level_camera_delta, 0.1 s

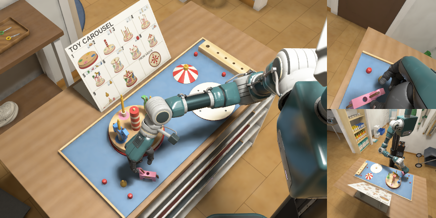R -62 1088 509, 12 99 -12, -80 3 -60, 20, tips 15 22 124, 15 72 125, 6 43 74, -10 40 66, -21 39 60. Base. Camera 1193, 1 83 56, 100 -1 0

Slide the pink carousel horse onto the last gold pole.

R503500500501518500499t500501500i500500500m500500500r500500500l500500500 B500500500
